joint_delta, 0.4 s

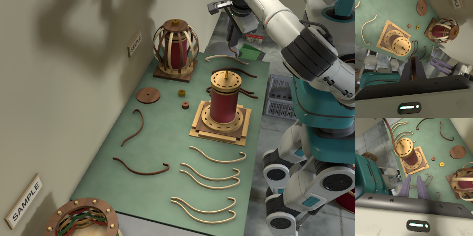R joints 118 74 -97 120 -54 79 -1, 361 -197 289, 3 51 -86, 77 -56 -31, 21. L joints 136 34 -104 109 -44 65 -80, 371 6 372, 7 -46 -89, 51 -75 42, 11. Torso joints 365. Base. Camera 412 1019 958, 10 -73 -68, -99 -13 -1

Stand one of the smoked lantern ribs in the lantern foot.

R504580442544376577723500 L628404408424576661812489 B500500500
